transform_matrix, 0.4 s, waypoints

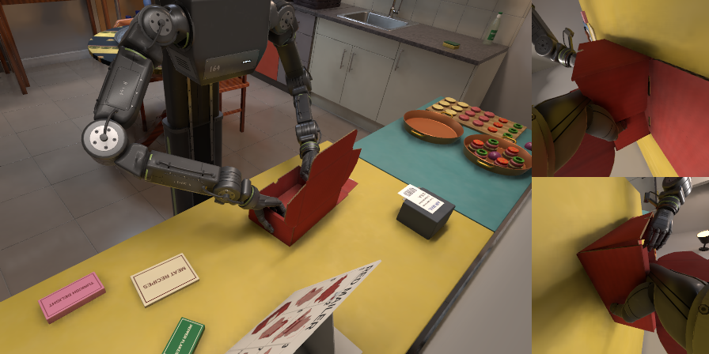R 464 -107 26, 56 6 -82, -12 99 -1, 9, tips 12 27 103, 17 48 104, 4 50 104, -10 49 102, -23 52 92. L 442 114 48, 88 9 -47, -9 100 2, 0, tips 11 -37 102, 18 -47 107, 3 -45 106, -8 -28 96, -23 -40 92. Base. Camera 916 -618 718, -56 57 -61, 66 74 8
right matrix: -0.817 -0.116 0.564 0.464 -0.100 0.993 0.060 -0.107 -0.568 -0.007 -0.823 0.026; gripper: 0.009; thumb: 0.012 0.027 0.103; index: 0.017 0.048 0.104; middle: 0.004 0.050 0.104; ring: -0.010 0.049 0.102; little: -0.023 0.052 0.092
left matrix: -0.471 -0.092 0.877 0.442 -0.024 0.995 0.092 0.114 -0.882 0.023 -0.471 0.048; gripper: 0.000; thumb: 0.011 -0.037 0.102; index: 0.018 -0.047 0.107; middle: 0.003 -0.045 0.106; ring: -0.008 -0.028 0.096; little: -0.023 -0.040 0.092
base: 0.000 0.000 0.000

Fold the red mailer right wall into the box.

right matrix: -0.812 -0.128 0.569 0.464 -0.104 0.992 0.075 -0.103 -0.574 0.002 -0.819 0.013; gripper: 0.000; thumb: 0.013 0.035 0.102; index: 0.017 0.049 0.104; middle: 0.004 0.052 0.104; ring: -0.010 0.049 0.101
left matrix: -0.468 -0.088 0.879 0.442 -0.013 0.996 0.093 0.114 -0.884 0.032 -0.467 0.042; thumb: 0.012 -0.068 0.080; index: 0.015 -0.019 0.092; middle: 0.004 -0.031 0.098; ring: -0.010 -0.039 0.103
